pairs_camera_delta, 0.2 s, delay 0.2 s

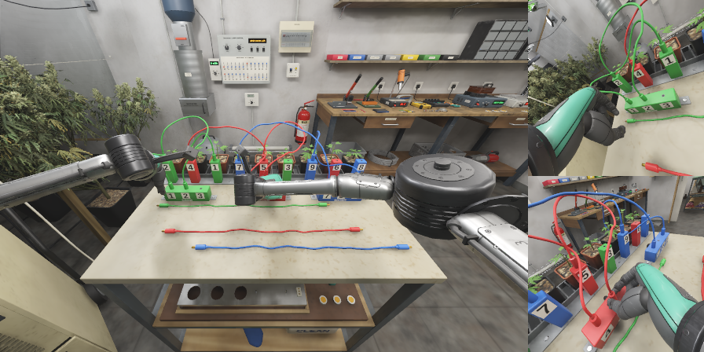R 2 31 625, -25 18 95, 94 -20 28, 1, tips 16 34 124, 17 55 125, 6 45 63, -11 43 56, -22 42 51. L -298 29 513, -16 70 70, 44 68 -58, 12, tips 15 -27 124, 15 -66 125, 7 -44 74, -10 -40 66, -22 -39 60. Base. Head 0 28. Camera 452, 0 -82 -58

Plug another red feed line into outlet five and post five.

R: position x=-1 y=+13 z=+8 rotation rx=-0.9 ry=+0.1 rz=-0.3 grip=-1 thumb thumb_x=+3 thumb_y=+34 thumb_z=-17 index index_x=+6 index_y=-34 index_z=-21 middle middle_x=+0 middle_y=+0 middle_z=+0 ring ring_x=+0 ring_y=+0 ring_z=+0 little little_x=+0 little_y=+0 little_z=+0 | L: position x=+0 y=+0 z=+2 rotation rx=-0.1 ry=+0.0 rz=+0.0 grip=+1 thumb thumb_x=+0 thumb_y=+0 thumb_z=+0 index index_x=+0 index_y=+0 index_z=+0 middle middle_x=+0 middle_y=+0 middle_z=+0 ring ring_x=+0 ring_y=+0 ring_z=+0 little little_x=+0 little_y=+0 little_z=+0 | base forward=+0 left=+0 turn_left=+0.0
